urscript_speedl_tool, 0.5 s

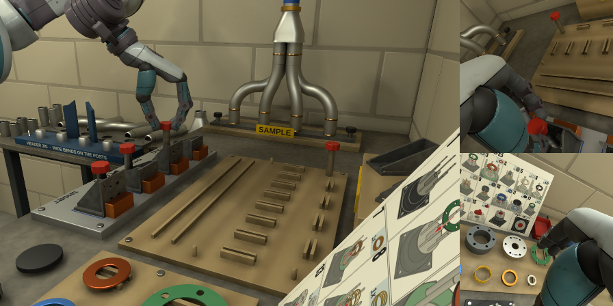R -341 -27 209, 0 100 0, 70 0 -71, 119, tips 21 -14 152, 30 130 154, 6 130 155. L -137 177 706, 1 100 0, -92 1 -39, 19, tips 20 -38 153, 34 -77 155, 9 -78 154. Base. Camera 295, 1 33 94, 100 -2 0

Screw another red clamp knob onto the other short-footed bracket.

speedl(in_tool([0.000, 0.000, 0.000, 0.00, 0.00, 0.00]), a=5) # right
rq_move(0) # right
set_thumb([0.000, 0.000, 0.000]) # right
set_index([0.000, 0.000, 0.000]) # right
set_middle([0.000, 0.000, 0.000]) # right
speedl(in_tool([0.000, 0.000, 0.015, -0.01, 0.00, 0.00]), a=5) # left
rq_move(246) # left
set_thumb([0.000, 0.000, 0.000]) # left
set_index([0.000, 0.000, 0.000]) # left
set_middle([0.000, 0.000, 0.000]) # left
set_base([0.000, 0.000, 0.000])
